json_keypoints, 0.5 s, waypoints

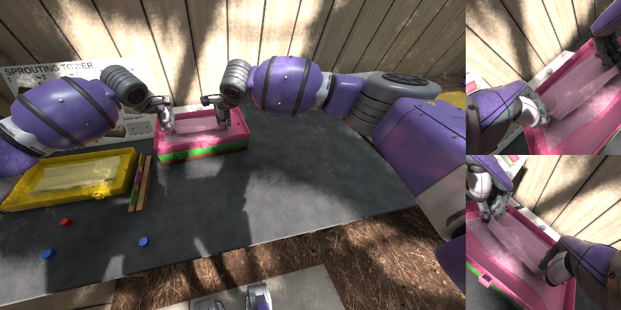R 611 -70 103, -7 0 -100, 99 14 -7, 0, tips 15 42 124, 21 56 126, 4 45 124, -13 47 122. L 636 117 103, -7 0 -100, -98 18 7, 0, tips 18 -44 125, 20 -60 125, 4 -49 127, -13 -49 121. Base. Camera 169 -16 480, 61 -13 -78, -21 -98 0
{"right": {"points": [620.0, -70.4, 222.7, 601.3, -71.2, 103.8, 621.1, -68.5, 102.3], "thumb": [14.9, 42.1, 123.8], "index": [21.1, 55.7, 125.6], "middle": [4.1, 45.5, 124.1], "ring": [-12.7, 47.4, 122.0]}, "left": {"points": [644.2, 116.5, 222.6, 625.8, 118.6, 103.6, 645.4, 115.0, 102.2], "thumb": [18.1, -43.7, 124.6], "index": [20.3, -60.0, 124.5], "middle": [4.0, -49.1, 126.6], "ring": [-12.8, -48.6, 121.2]}, "base": [0.0, 0.0, 0.000]}

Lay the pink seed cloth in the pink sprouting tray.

{"right": {"points": [617.3, -71.0, 212.1, 598.6, -71.8, 93.2, 618.3, -69.1, 91.7], "thumb": [16.5, 53.3, 119.5], "index": [20.3, 48.7, 123.3], "middle": [4.4, 43.7, 123.2], "ring": [-12.7, 47.8, 122.0]}, "left": {"points": [641.4, 116.2, 214.5, 622.8, 118.3, 95.6, 642.4, 114.7, 94.1], "thumb": [16.6, -55.1, 120.3], "index": [20.2, -56.1, 123.3], "middle": [4.6, -42.8, 123.5], "ring": [-12.8, -48.5, 121.2]}, "base": [-0.1, -0.1, 0.000]}
